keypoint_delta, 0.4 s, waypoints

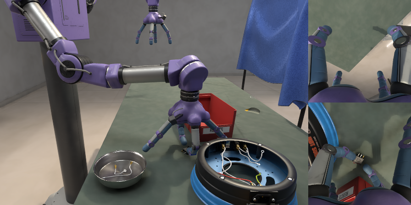R 113 386 641, 0 100 -2, -19 2 98, 36, tips 0 -28 163, 145 0 159, 0 28 163, -146 0 157. L -4 61 1448, 0 100 0, -13 0 -99, 195, tips 0 110 179, 110 0 179, 0 -110 179, -110 0 179. Camera 1152, 0 32 95, 100 0 0

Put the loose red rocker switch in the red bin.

R500517500502499495500499504t500500500i502500499m500500500r500500500 L500500500
